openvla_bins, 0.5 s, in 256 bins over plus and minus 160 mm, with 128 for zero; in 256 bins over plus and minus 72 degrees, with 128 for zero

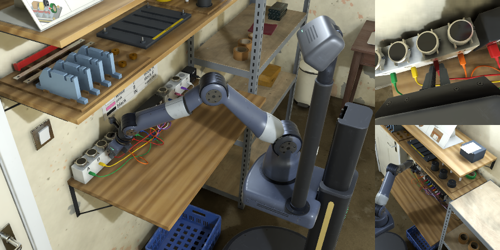R -305 121 1695, -42 55 72, 50 -52 69, 12. Base. Camera 2085, -1 -80 -60

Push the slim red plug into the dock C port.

128 126 126 128 128 128 63 128 128 128
